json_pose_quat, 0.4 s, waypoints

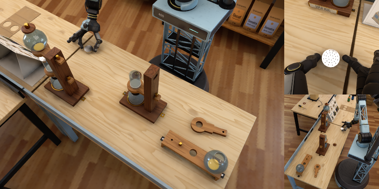R 442 -430 24, 62 20 -76, 33 -94 3, 69, tips 0 -47 176, 30 125 157, 0 45 178, -30 124 157. Camera 1036 487 1116, -40 -33 -86, -61 80 -2
{"arm": {"position": [0.442, -0.430, 0.024], "rotation": [0.046, -0.924, -0.163, -0.343], "gripper": 0.069, "thumb": [0.000, -0.047, 0.176], "index": [0.030, 0.125, 0.157], "middle": [0.000, 0.045, 0.178], "ring": [-0.030, 0.124, 0.157]}}

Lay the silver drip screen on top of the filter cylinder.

{"arm": {"position": [0.442, -0.430, 0.025], "rotation": [0.043, -0.924, -0.164, -0.343], "gripper": 0.067, "thumb": [0.000, -0.045, 0.176], "middle": [0.000, 0.043, 0.178]}}
